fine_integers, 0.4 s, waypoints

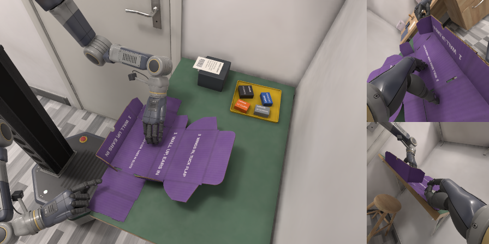R 430 -234 824, 50 56 -66, 42 51 75, 0, tips 33 78 95, 29 110 122, 6 40 64, -10 37 59, -22 38 54. L 514 69 835, 14 -1 -99, -5 100 -2, 95, tips 14 9 124, 20 -102 125, 4 -100 125, -12 -102 122, -28 -100 105. Base. Camera 778 -391 1605, -19 56 -81, 94 35 2
43023,-23400,82399,9042,24519,11003,0,3275,7788,9460,2917,11035,12154,571,4015,6407,-999,3716,5906,-2229,3788,5427,51385,6888,83464,-754,29994,-224,9500,1433,908,12395,2033,-10184,12530,351,-10000,12471,-1247,-10163,12159,-2793,-10016,10461,0,0,0

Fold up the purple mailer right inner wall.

39316,-24643,77333,11585,20720,11881,0,3274,7769,9546,2980,11033,12144,566,4004,6442,-1005,3727,5963,-2217,3789,5418,51092,7047,81926,-802,30207,-6,9146,1512,595,12494,2124,-10118,12561,405,-9984,12589,-1252,-10138,12155,-2813,-10038,10471,-21,-13,0
